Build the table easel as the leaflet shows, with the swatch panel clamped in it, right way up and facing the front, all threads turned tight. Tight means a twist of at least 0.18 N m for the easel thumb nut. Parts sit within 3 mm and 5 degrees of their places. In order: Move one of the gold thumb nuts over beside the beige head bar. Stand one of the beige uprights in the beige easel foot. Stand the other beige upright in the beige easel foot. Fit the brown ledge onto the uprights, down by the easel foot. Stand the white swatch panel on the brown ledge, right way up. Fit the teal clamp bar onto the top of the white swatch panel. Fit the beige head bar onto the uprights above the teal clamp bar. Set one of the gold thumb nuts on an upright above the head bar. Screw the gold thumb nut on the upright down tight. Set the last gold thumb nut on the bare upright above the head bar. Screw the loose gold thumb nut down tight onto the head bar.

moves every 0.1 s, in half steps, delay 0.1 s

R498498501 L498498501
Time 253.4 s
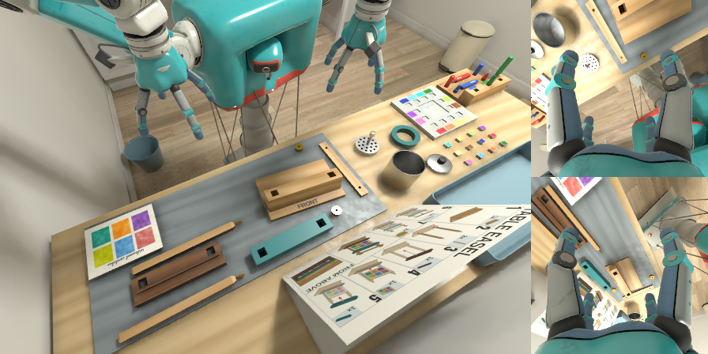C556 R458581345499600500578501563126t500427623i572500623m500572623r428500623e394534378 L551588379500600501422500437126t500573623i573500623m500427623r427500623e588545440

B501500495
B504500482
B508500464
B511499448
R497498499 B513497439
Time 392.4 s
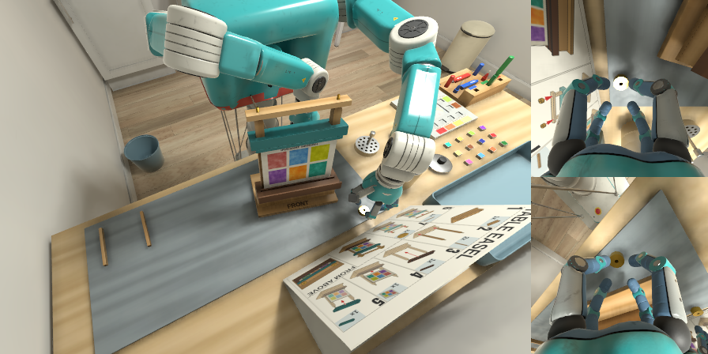C556 R526644384501600500544500410038t500474623i526500623m500526623r474500623e471554356 L566645325500600502405499533039t500526623i526500623m500474623r474500623e585579393

R492524503498500501500
R494530502
R497528503
R499524503
R501516502
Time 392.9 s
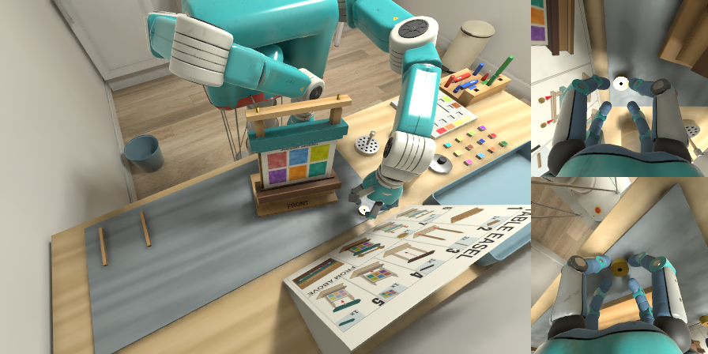C556 R525651384501600500544499410038t500474623i526500623m500526623r474500623e473557355 L566645325500600502405499533039t500526623i526500623m500474623r474500623e585579393

R500510500
R498504501
hold
R499498503
hold
hold
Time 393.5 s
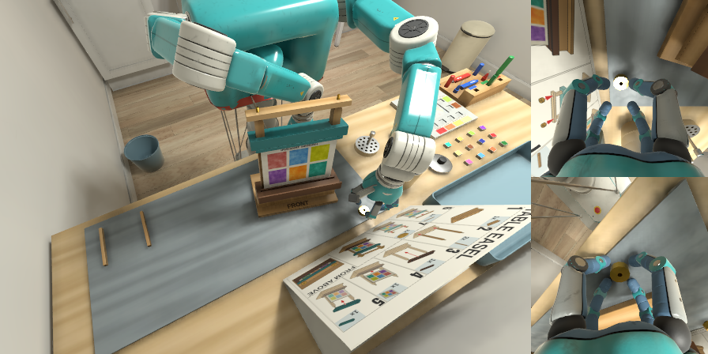C556 R525654384501600500544499410038t500474623i526500623m500526623r474500623e473559355 L566645325500600502405499533039t500526623i526500623m500474623r474500623e585579393

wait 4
Rt500505500i495500500m500495500r505500500
hold
Rt500505500i495500500m500495500r505500500
Rt500505500i495500500m500495500r505500500
Rt500503499i495500498m500495498r505500498
Rt500511495i483500492m500483492r517500492
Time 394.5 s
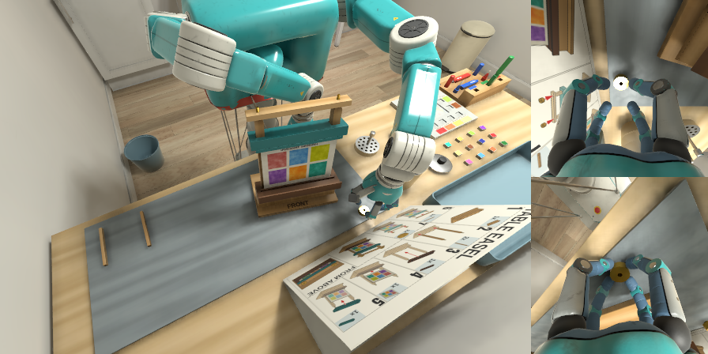C556 R525654384501600500544499410026t500481623i520500623m500520623r480500623e474559355 L566645325500600502405499533039t500526623i526500623m500474623r474500623e585579393

Rt500518490i474500484m500474484r526500484
Rt500519489i474500484m500473484r526500484
R501498502i474500484m500474484r526500484
hold
hold
R498498501i474500484m500474484
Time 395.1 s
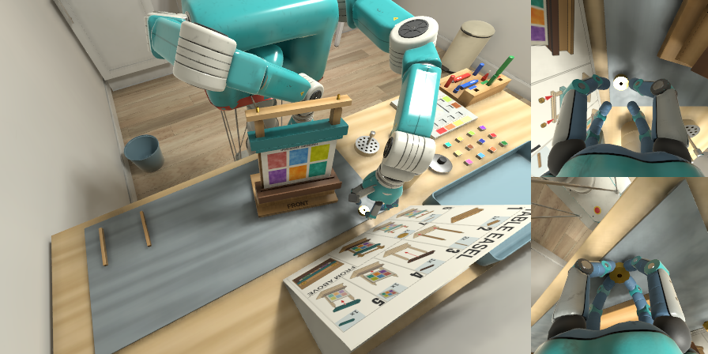C556 R525654384501600500544499410020t500483622i517500622m500517622r483500622e474560355 L566645325500600502405499533039t500526623i526500623m500474623r474500623e585579393

hold
R499490503
R499478503
R498456501
R497430497499498498500e476458504
R492408490497496499500e464442507
R486392486498492501500e451438507
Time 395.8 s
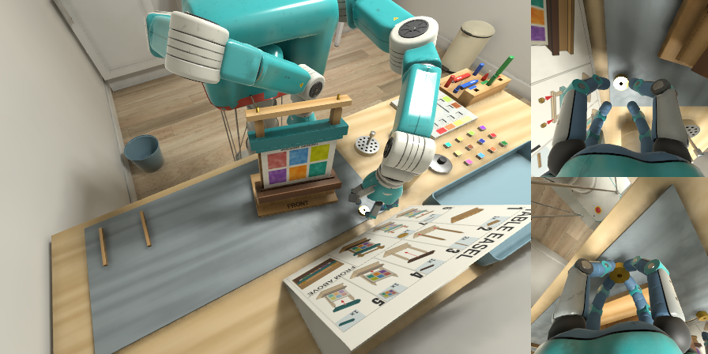C556 R525648384501600500544499410020t500483622i517500622m500517622r483500622e470554355 L566645325500600502405499533039t500526623i526500623m500474623r474500623e585579393

R481384483496490501500
R481382482496492501500
R480382480496492501500
R479382478496490501500
R477384477496488501500e449458517
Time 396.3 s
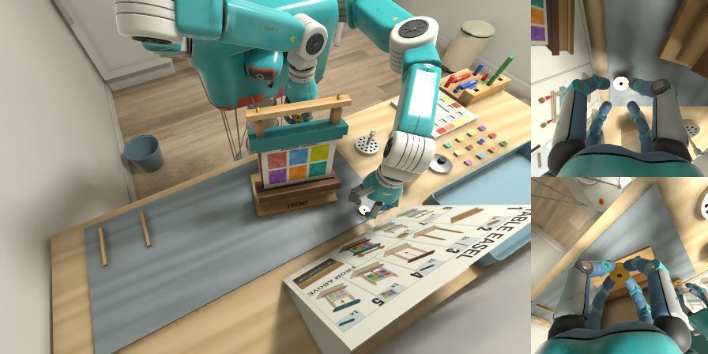C556 R520616379501600496551496414020t500483622i517500622m500517622r483500622e456539357 L566645325500600502405499533039t500526623i526500623m500474623r474500623e585579393

R475386477496488501500e452460520
R473386474496488501500
R470388470494486500500
R466390465494484500500
R460394461492482503500
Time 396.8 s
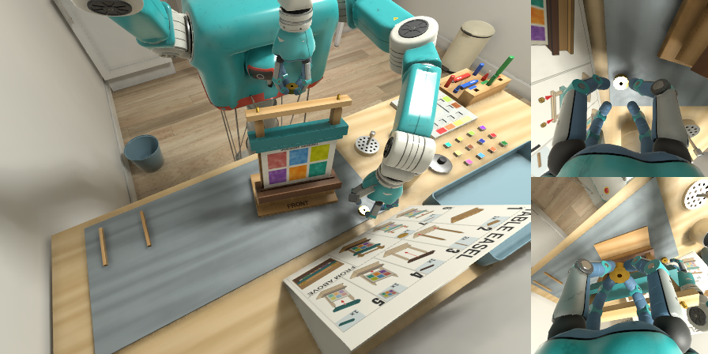C556 R513585371502600492561493421020t500483622i517500622m500517622r483500622e442529362 L566645325500600502405499533039t500526623i526500623m500474623r474500623e585579393

R453410451490476502500e454486513
R442432440488472502500
R438472435488472502500
R445524441490474502500
R463548458494480500500
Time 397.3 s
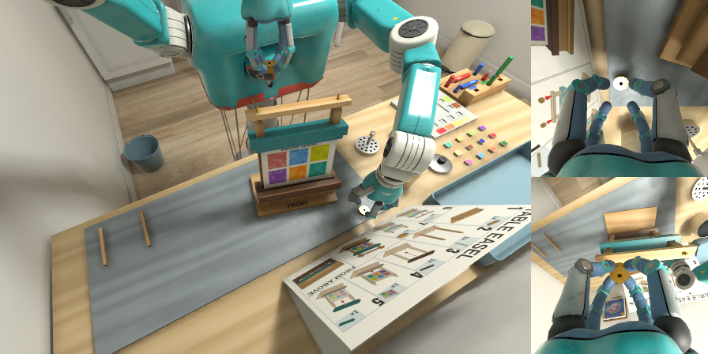C556 R500566357503599484577487438020t500483622i517500622m500517622r483500622e428528363 L566645325500600502405499533039t500526623i526500623m500474623r474500623e585579393

R482540481496490501500
R497522497
R501506502
hold
hold
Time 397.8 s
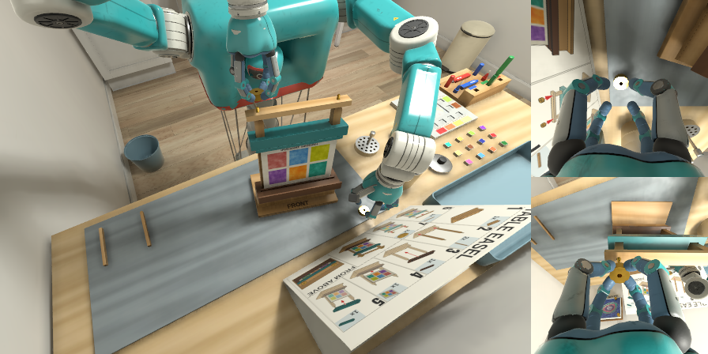C556 R495574351504598481583486446020t500483622i517500622m500517622r483500622e422533360 L566645325500600502405499533039t500526623i526500623m500474623r474500623e585579393

hold
R499502503
R499508503t500519489i474499484r526499484
R499514503i474499484r526499484
R500518500i474499484r526499484
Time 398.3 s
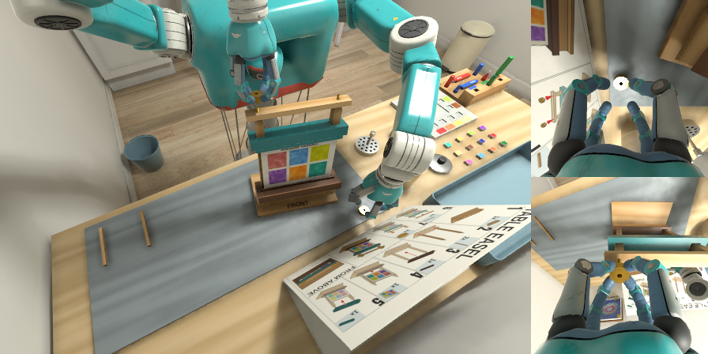C556 R495576350504598481583486446020t500483622i517500622m500517622r483500622e422534359 L566645325500600502405499533039t500526623i526500623m500474623r474500623e585579393

R500516500i474499484r526499484
R498510501t500518489i474499484r526499484
R498506501i474499484m500475485r525499484e496498501
R500504500i474499484r525499484
Ri474498484r526498484
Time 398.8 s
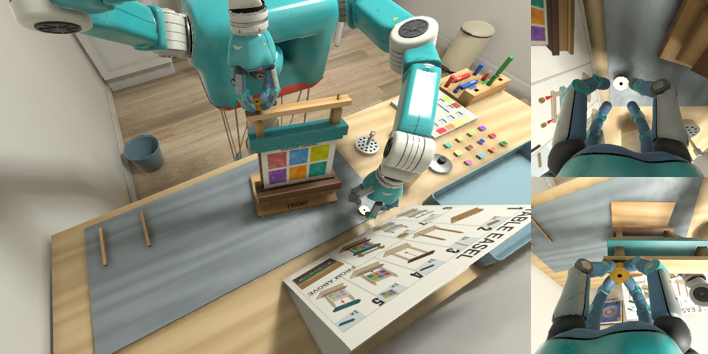C556 R495580350504598481583486445020t500483622i517500622m500517622r483500622e421535359 L566645325500600502405499533039t500526623i526500623m500474623r474500623e585579393

Ri474498484m500474484r526498484
R499496503t500519489i474498484r526498484
Ri474498484r526498484
Ri474498484r526498484
Ri474498484r526498484
R499496503500502500500i474498484r526498484
R501498502499504498500t500518489i474498484r526498484
R501500502501510497500i474498484r526498484
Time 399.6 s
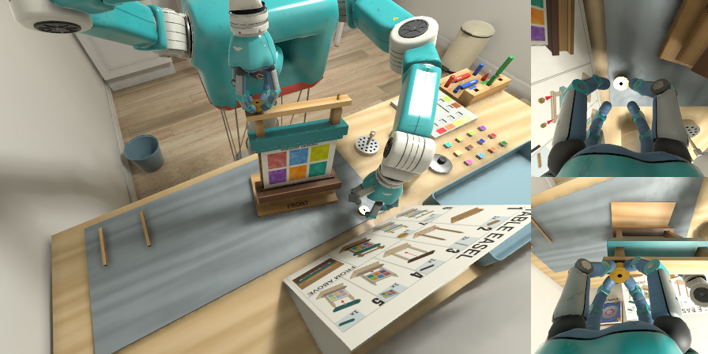C556 R495580350504598481582486445020t500483622i517500622m500517622r483500622e421535359 L566645325500600502405499533039t500526623i526500623m500474623r474500623e585579393

R501500502501518497500i474498484r526498484
R500500500502542493500i474498484r526498484
R500500500503574484500t500519489i474498484r526498484
R500500500503598480500i474498484r526498484e497484514
R501502502503606480500i474498484r526498484
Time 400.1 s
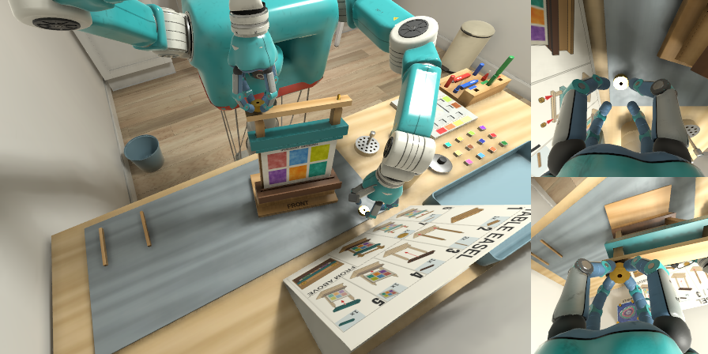C556 R496580350504598481559482421020t500483622i517500622m500517622r483500622e421534359 L566645325500600502405499533039t500526623i526500623m500474623r474500623e585579393

R501500502503606480500i474498484r526498484
R498500501505604479500i474498484r526498484e500482517
R498500501505604479500i474498484r526498484
R498502501505606479500i474498484r526498484
R500502500505606479500i474498484r526498484e504480516
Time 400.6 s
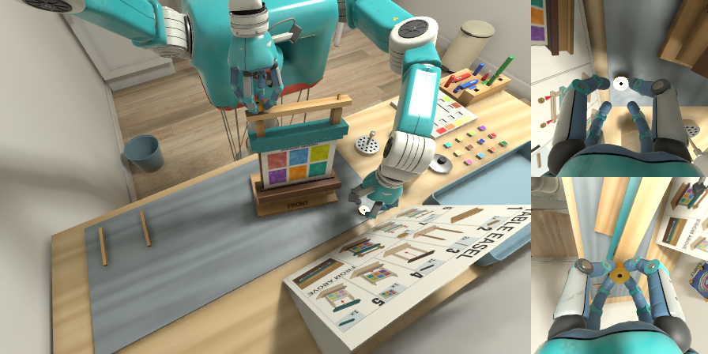C556 R495580350504598481464484408020t500484622i517500622m500517622r483500622e421529364 L566645325500600502405499533039t500526623i526500623m500474623r474500623e585579393

R500500500504606482500i474498484r526498484
R500500500503592484500i474498484r526498484
R500500500502564487500i474498484r526498484
R498500501501546491500i474498484r526498484
R498500501502540493500i474498484r526498484e502490510
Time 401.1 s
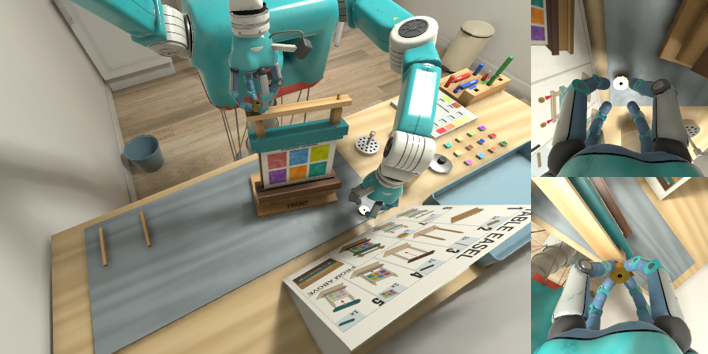C556 R496581350504598481406498466020t500484622i517500622m500517622r483500622e422524368 L566645325500600502405499533039t500526623i526500623m500474623r474500623e585579393

R501502502502538493500i474498484r526498484e506480521
R501500502502534493500i474498484r526498484e513460546
R498500501501520496500i474498484r526498484e511464541
Ri474498484r526498484
Ri474498484r526498484
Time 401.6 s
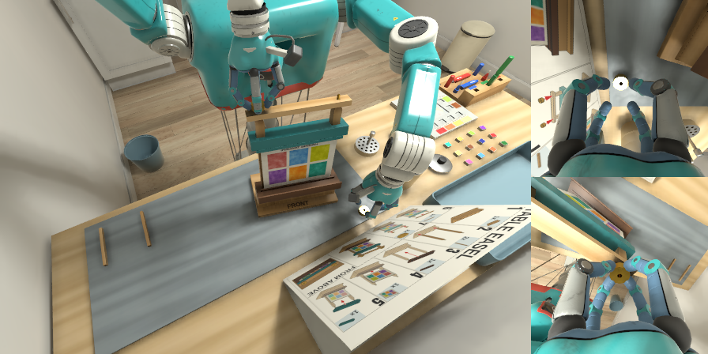C556 R496581350504598481400504497020t500484622i517500622m500517622r483500622e424518375 L566645325500600502405499533039t500526623i526500623m500474623r474500623e585579393

Ri474498484r526498484
Rt500513493i481498490m500481490r519498490
R501500502500498500500t500504498i494499498m500494498r506499498
R499500503499494503500t500499500i501500500m500501500r499500500
R499498503499484503500t500498500i502500500m500502500r498500500
R499498503498468507500t500497500i503500500m500503500r497500500
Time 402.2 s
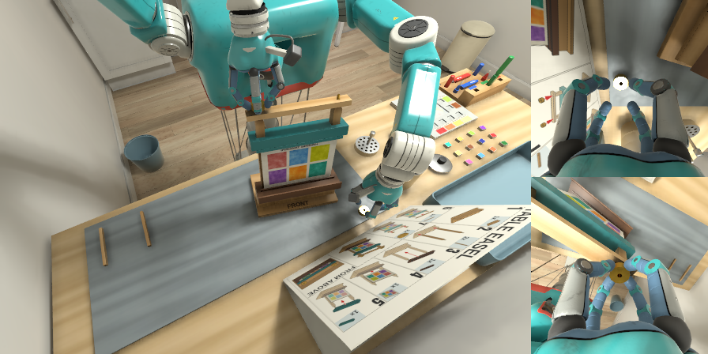C556 R496581350504598481400504496023t500482622i518500622m500518622r482500622e424517375 L566645325500600502405499533039t500526623i526500623m500474623r474500623e585579393

R498498501498436513500t500497500i503500500m500503500r497500500
R501498502496406518500e494518479
R501496502494392519500t500498500i503500500m500503500r497500500
R499496503495390521500t500497501r497500501
R499498503495390521500i503500501m500503501r497500501e495520481
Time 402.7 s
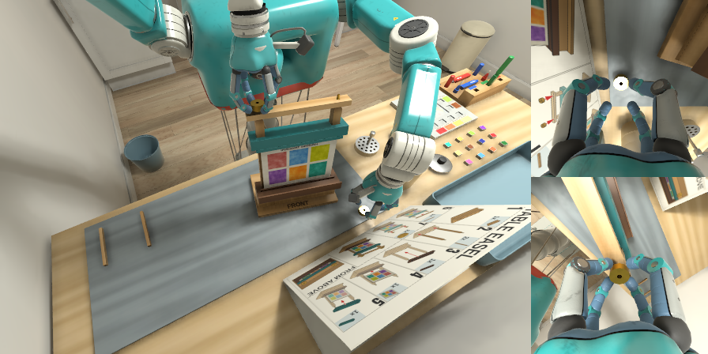C556 R496581350504598481424491436030t500478622i522500622m500522622r478500622e422521371 L566645325500600502405499533039t500526623i526500623m500474623r474500623e585579393

R501498502497390520500
R499496503497390522500t500498501
R498496501496390523500t500499500r499500500e498518482
R498498501495390521500t500499500r499500500
R501498504495390521500
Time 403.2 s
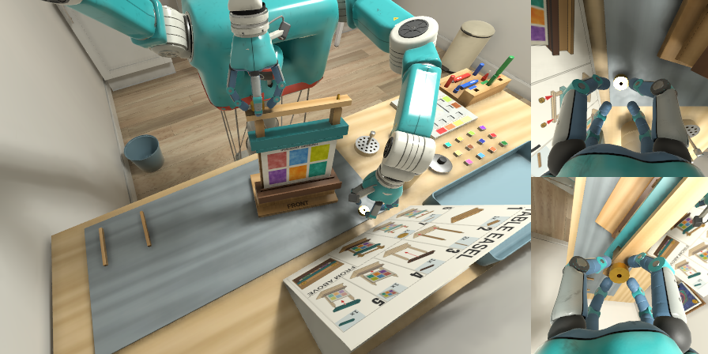C556 R495580350504598482518481403036t500475623i525500623m500525623r476500623e421527365 L566645325500600502405499533039t500526623i526500623m500474623r474500623e585579393

R499498503495392521500e501518485
R499498503497392520500
R499498503497390520500
R501498502495390521500e501518485
R501498502495390521500
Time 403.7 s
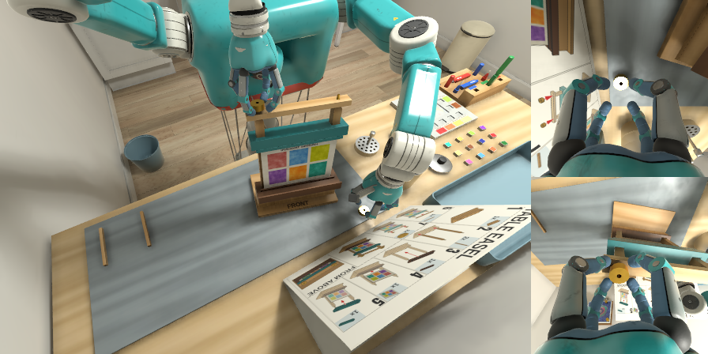C556 R495581350504598482594490467036t500475623i525500623m500525623r475500623e421533360 L566645325500600502405499533039t500526623i526500623m500474623r474500623e585579393

R501496502495390521500
R499498503495390521500e502516489
R499498503495390521500
R499496503495390521500
R499498503495390521500e502516489
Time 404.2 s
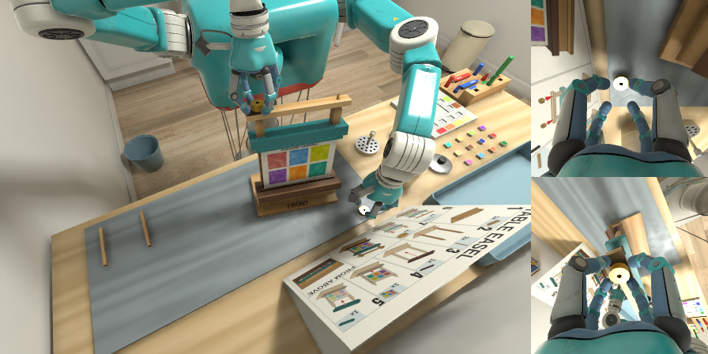C556 R496581350504598481577509563036t500475623i525500623m500525623r475500623e422537357 L566645325500600502405499533039t500526623i526500623m500474623r474500623e585579393

R499498503497390520500
R499498503495390521500
R501498502495390521500e504516488
R501498502496400518500
R501496502498440511500
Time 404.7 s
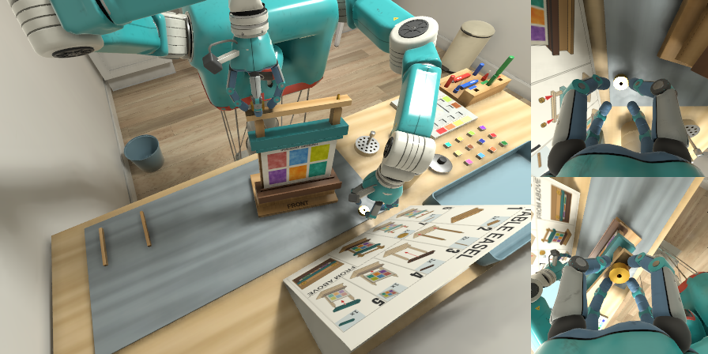C556 R495581350504598481483519597036t500475623i525500623m500525623r475500623e423542354 L566645325500600502405499533039t500526623i526500623m500474623r474500623e585579393

R499498503
hold
hold
Rt500505500i495500500m500495500r505500500
R498498501499506498500
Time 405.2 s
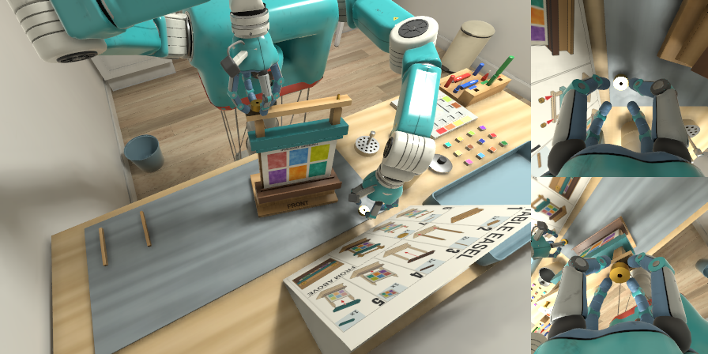C556 R496581350504598482458518589036t500475623i525500623m500525623r475500623e423543353 L566645325500600502405499533039t500526623i526500623m500474623r474500623e585579393

R499498503501514497500t500505500i495500500m500495500r505500500
R499496503501528496500t500503499i496500498m500496498r504500498
R501496502502560489500t500510495i485500493m500485493r515500493
R501498502504592482500t500515493i479500489m500479489r521500489e494482513
R498498501503606480500t500511495i483500492m500484492r516500493
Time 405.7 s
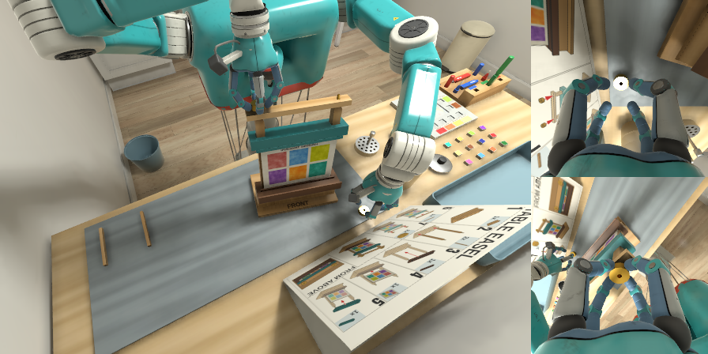C556 R496581350504598482491519598022t500482622i518500622m500517622r483500621e423543353 L566645325500600502405499533039t500526623i526500623m500474623r474500623e585579393

R499498503503610480500t500511495i483500492m500484492r516500492
R499498503505610479500e498482511
R498498501505610479500t500510495i484500492m500485493r515500493
R501498502505610479500r514500493
R501498502505610479500t500509496i485500493m500486494e499482515
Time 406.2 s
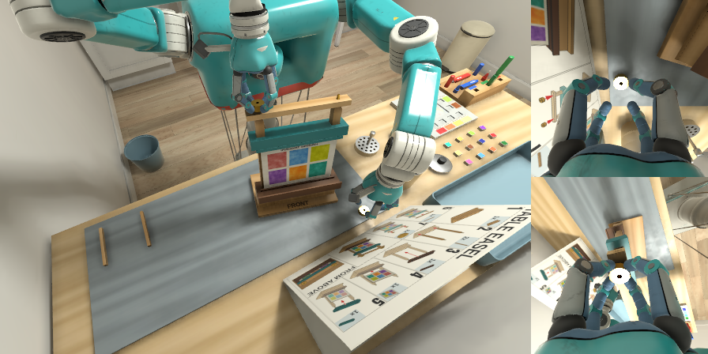C556 R496581350504598481581507558021t500483622i517500622m500517622r483500622e422537357 L566645325500600502405499533039t500526623i526500623m500474623r474500623e585579393

R500498500503610480500
R498498501503610480500m500485493
R498498501505610479500m500486493r513500494e497480514
R498498501505610479500i486500493
R501498502503610480500t500510495i484500492m500485492r514500493
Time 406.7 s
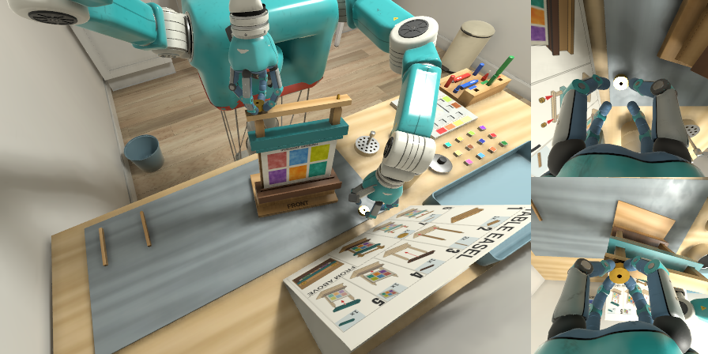C556 R496581350504598482591489460021t500482622i517500622m500517622r483500622e421532361 L566645325500600502405499533039t500526623i526500623m500474623r474500623e585579393

R499498503503610480500e500482517
R501498502504610477500t500507497i488500495m500489495r511500496
R499498503504610477500t500508497i487500494m500488495r511500495e499480520
R498498501505610479500t500507497i488500495m500489495
R500498500503610480500r510500496
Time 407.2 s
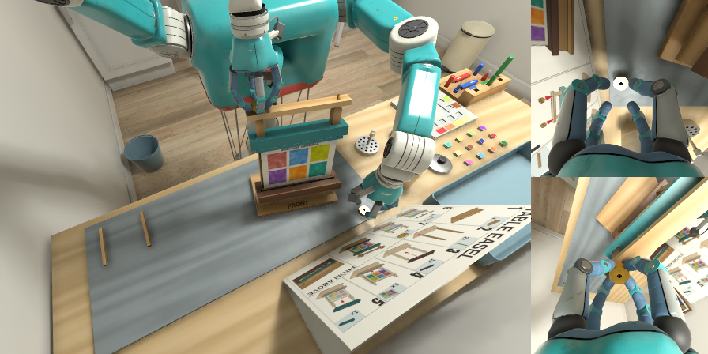C556 R496581350504598482510481402021t500482622i517500622m500517622r483500622e421527365 L566645325500600502405499533039t500526623i526500623m500474623r474500623e585579393

R500498500503610480500i489500495m500490495e503480520
R499498503504610477500t500506497i490500495m500491496r509500496
R499498503504610477500
R500498500503610480500t500505498i491500496r508500497e506476523
R501498502503610480500
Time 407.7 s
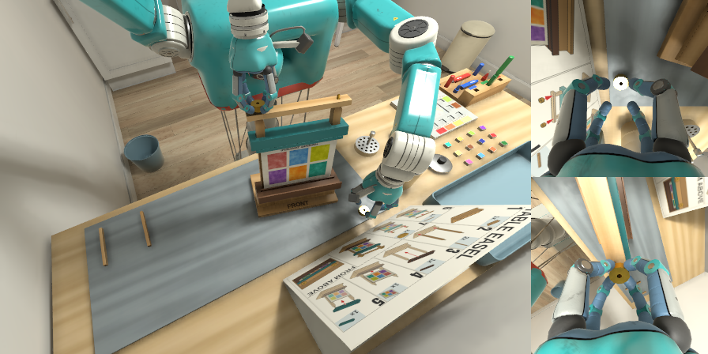C556 R495581350504598482419493442021t500482622i518500622m500517622r483500622e422522370 L566645325500600502405499533039t500526623i526500623m500474623r474500623e585579393

R501498502503602480500r508500496e508478527
R499498503502564487500
R498496501501524496500
hold
hold
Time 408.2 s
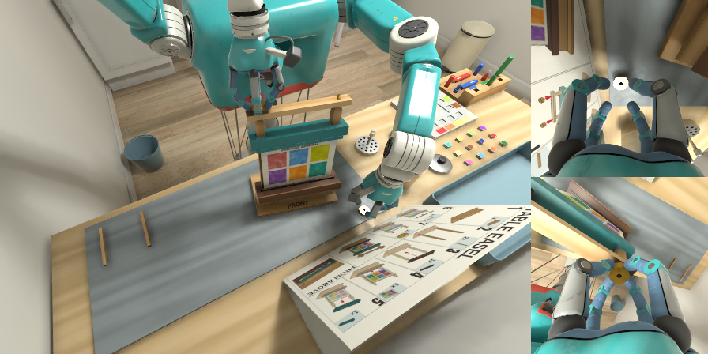C556 R496581350504598482400504498022t500482622i518500622m500517622r483500622e424518375 L566645325500600502405499533039t500526623i526500623m500474623r474500623e585579393

R499498503500496500500t500504498i493500497m500494497r506500498
R499496503500494500500t500502499i498500499m500498499r502500499
R499496503499486503500t500499500i501500500m500501500r499500500
R501496502498472505500t500498500i502500500m500502500r498500500
R499496504498440511500t500496500i503500500m500503500r497500500
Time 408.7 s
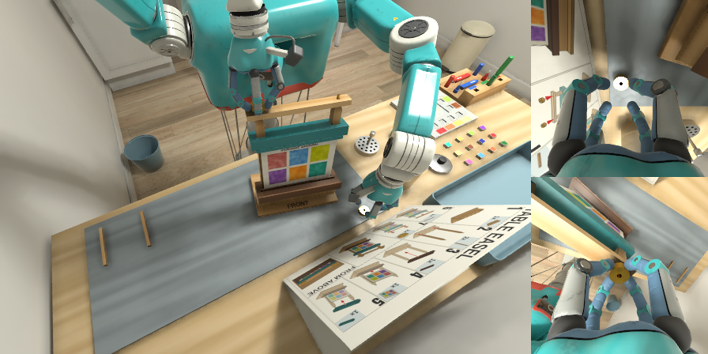C556 R496581350504598481401502489024t500481623i519500623m500518622r481500622e423518375 L566645325500600502405499533039t500526623i526500623m500474623r474500623e585579393

R499496504496408518500t500496500i504500500m500503500r496500500e495516481
R499496503495394521500m500503500
R501496502495392521500t500498500i503500500m500503500
R498498501497390520500t500498500m500503500r498500500e496520478
R498498501497390520500m500503501r498500501
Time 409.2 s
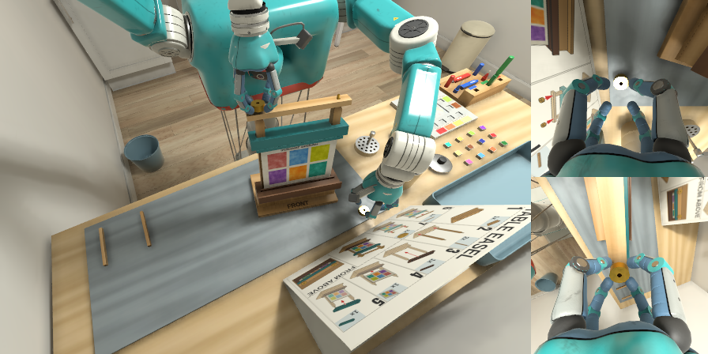C556 R496581350504598481445486417032t500476623i523500623m500522622r477500622e422523370 L566645325500600502405499533039t500526623i526500623m500474623r474500623e585579393

R499498503495390521500i502500501r498500501
R499498503495390521500e499520481
R501498502495390521500
R501498502495390521500
R499498503495390521500e501518485
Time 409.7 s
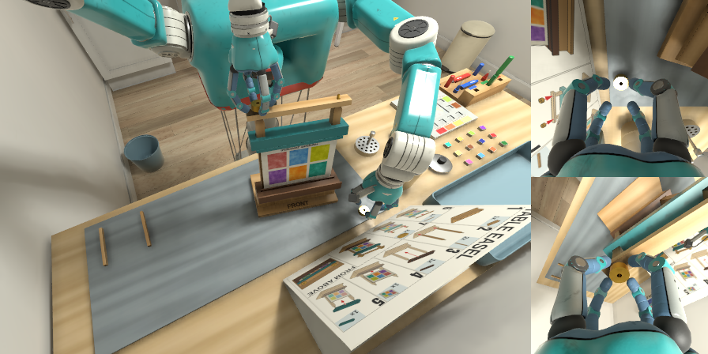C556 R496581350505598481545481413036t500475623i525500623m500525623r476500623e421528364 L566645325500600502405499533039t500526623i526500623m500474623r474500623e585579393

R499498503495392521500
R499496503495392521500
R501498502496390523500e503518484
R501498502496390523500
R501496502495390521500
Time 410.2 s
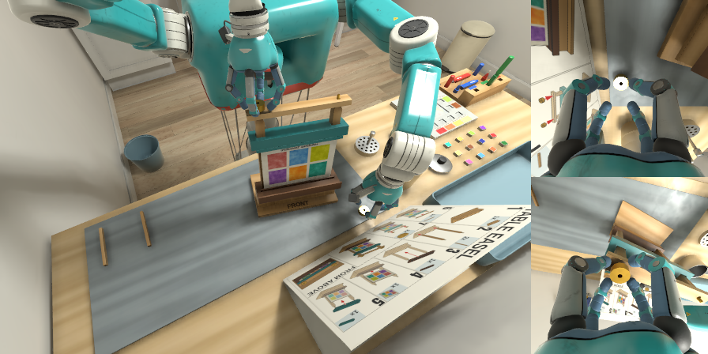C556 R496581350504598481600495495036t500475623i525500623m500525623r476500623e421533360 L566645325500600502405499533039t500526623i526500623m500474623r474500623e585579393

R499498503497390520500e500516487
R499498503497390520500
R499496504495390521500
R499498503495390521500e502518489
R499498503495390521500
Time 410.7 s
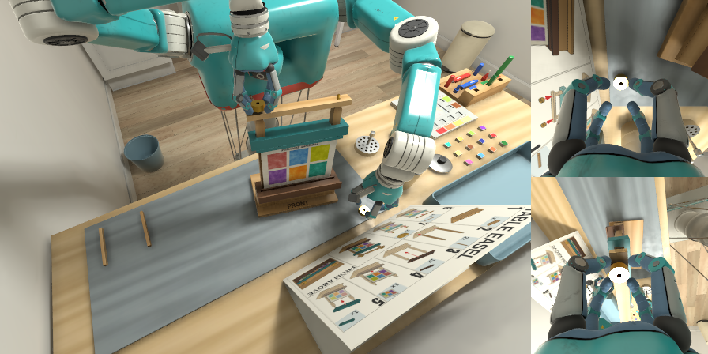C556 R496580350504598481555513582036t500475623i525500623m500525623r476500623e422538356 L566645325500600502405499533039t500526623i526500623m500474623r474500623e585579393

R499498503495390521500
R501498502495390521500e504518488
R501498502496398518500
R499496503498436511500
R498498501499476504500
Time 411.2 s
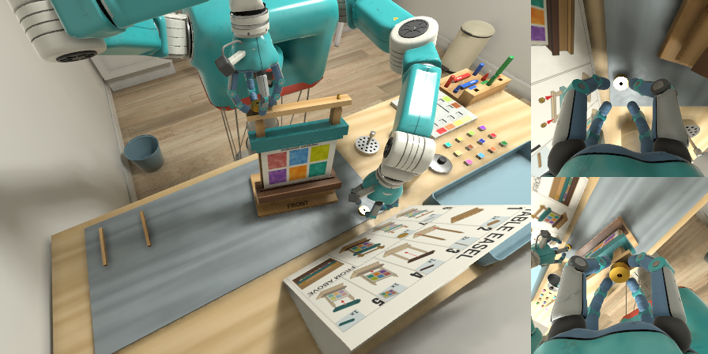C556 R496581350504598482462519590036t500475623i525500623m500525623r476500623e423543353 L566645325500600502405499533039t500526623i526500623m500474623r474500623e585579393

hold
hold
R499496503500504500500t500503501i495500500m500496500r504500500
R499496503500506500500t500504501i494500500m500495500r505500500
R499498503499514498500t500504500m500495500
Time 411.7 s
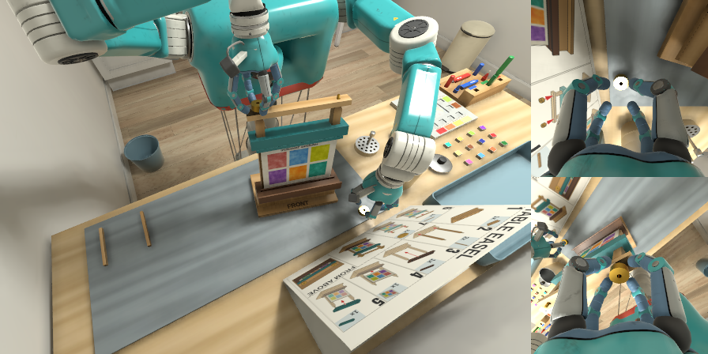C556 R496580350504598482459518589034t500476623i524500624m500524623r477500623e423544353 L566645325500600502405499533039t500526623i526500623m500474623r474500623e585579393

R499498503500528494500t500502499i497500499m500498499r502500499
R499498503502560489500t500508497i489500495m500489496r510500496e495486508
R499498503504592482500t500513494i481500490m500481491r519500491
R501496502503606480500t500518490i474500484m500474485r526500485
R501496502505610479500t500518490i474500484m500475484r526500484e497480514
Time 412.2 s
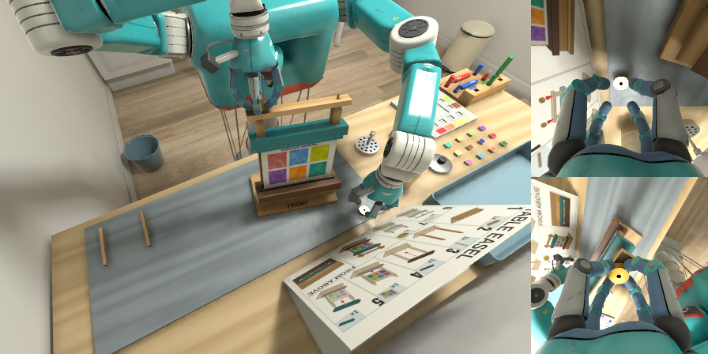C556 R496581350505598481512518598021t500482622i517500622m500517622r482500622e422541354 L566645325500600502405499533039t500526623i526500623m500474623r474500623e585579393

R501496502505610479500t500516491i477500486m500478486r524500486
R499496503503610480500t500514493i479500488m500479488r522500488
R498496501503610480500i480500489m500480489r521500489e497482514
R498496501505610479500t500513493m500481489r520500489
R499496503505610479500t500513494i481500490m500482490
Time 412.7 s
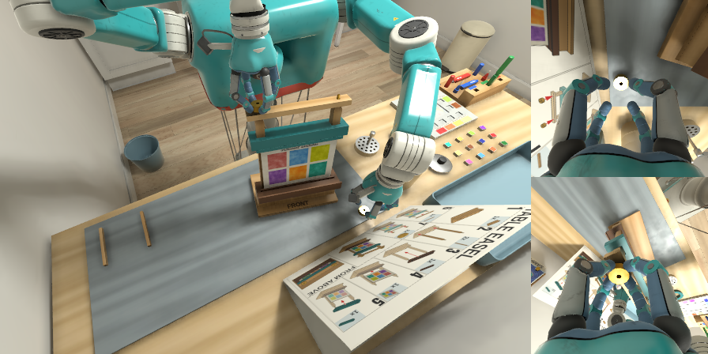C556 R496581350504598481592504540020t500483622i516500622m500516622r483500622e422537357 L566645325500600502405499533039t500526623i526500623m500474623r474500623e585579393

R499496503505610479500t500512494i482500490r519500490e499480515
R499496503503610480500r518500490
R499496503503610480500i482500491m500483491r518500491
R501498502504610477500t500511494i483500491m500484491r517500491e499480515
R500496500504610477500
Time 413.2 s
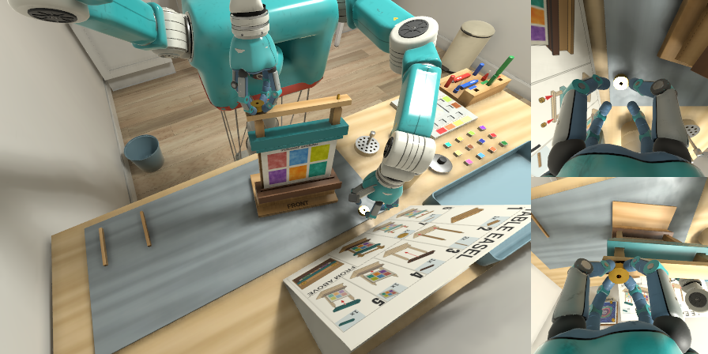C556 R496581350504598481581486443020t500482622i517500622m500516622r483500622e422532361 L566645325500600502405499533039t500526623i526500623m500474623r474500623e585579393

R499496503505610479500t500511495m500485492
R499498503505610479500e502480518
R499496503503610480500m500484492
R499496503503610480500
R501496502503610478500i484500492m500485492r516500492e503480520
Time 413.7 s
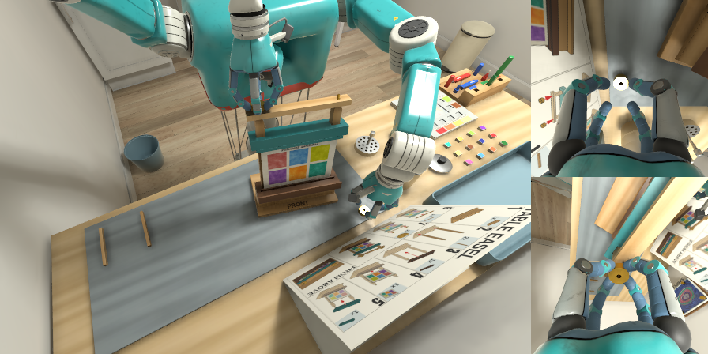C556 R496581350504598481489482402021t500482622i517500622m500517622r483500622e422526366 L566645325500600502405499533039t500526623i526500623m500474623r474500623e585579393

R500496500503610478500
R499496503505610479500t500510495i485500493m500486493r515500493e504478524
R499496503504610477500t500509495i486500493
R499496503503610478500m500487494r514500493
R499496503503602480500t500509496e508478527
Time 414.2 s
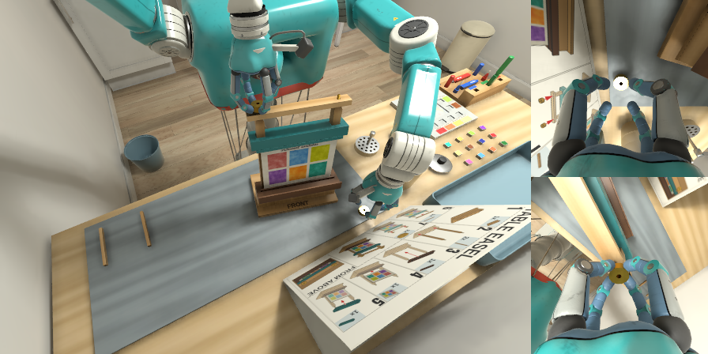C556 R496581350504598481409496460021t500482622i517500622m500517622r482500622e423521372 L566645325500600502405499533039t500526623i526500623m500474623r474500623e585579393

R501496502502564489500
R501496502501524496500t500510495i485500492m500486493r515500492
hold
hold
R499496503500496500500t500507497i489500495m500490495r511500495
